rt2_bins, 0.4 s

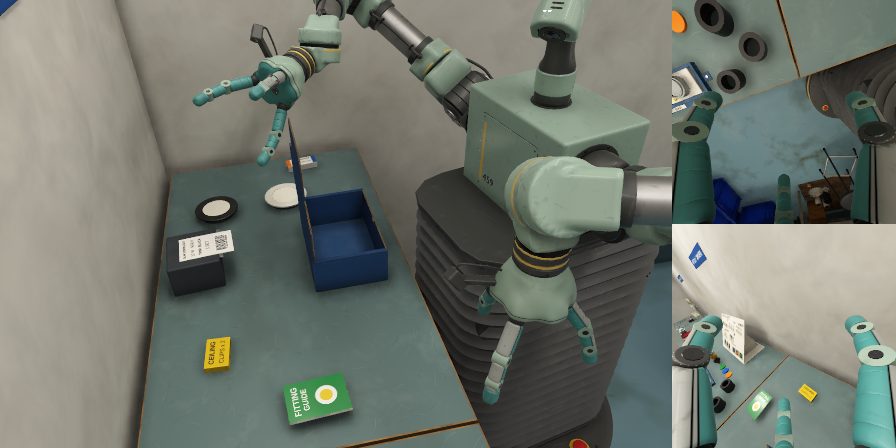R 554 -102 416, 80 57 -19, 29 -64 -71, 142, tips 0 -82 147, 71 41 147, -71 41 147. L 320 356 236, 0 0 -100, 0 -100 0, 142, tips 0 82 147, 71 -41 147, -71 -41 147. Base. Camera 669 717 796, -24 -76 -60, -93 35 -7

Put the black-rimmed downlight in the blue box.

0 129 53 105 206 190 71 0 128 128 128 128 128 128 128 128 128 128 128 128 128 128 128 0 128 128 128 128 128 128 128 128 128 128 128 128
